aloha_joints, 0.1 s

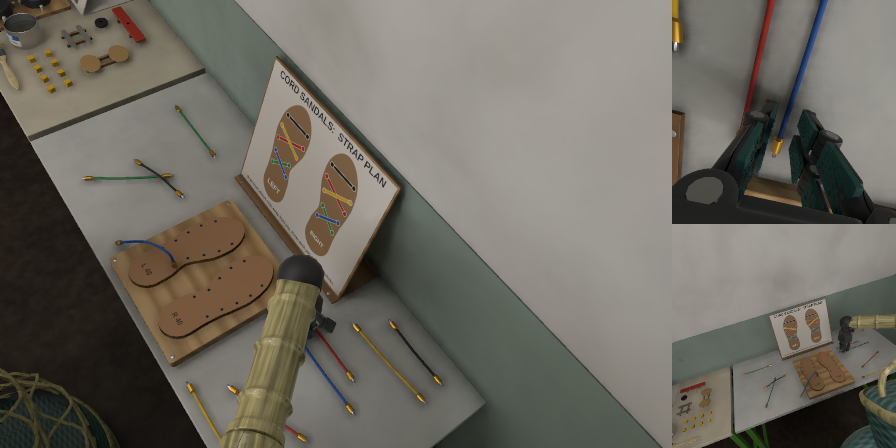R joints 116 49 60 101 -76 -77 134, 760 -283 32, 0 0 -100, -100 -4 0, 25. Torso joints 519. Base. Camera 456 -715 1206, 37 43 -82, 83 -55 8
[2.021, 0.861, 1.048, 1.765, -1.322, -1.352, 2.333, 0.22, 0.519, 0.000, 0.000, 0.000]

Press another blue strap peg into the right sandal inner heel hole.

[2.000, 0.865, 1.055, 1.769, -1.337, -1.342, 2.339, 0.22, 0.519, 0.000, 0.000, 0.000]
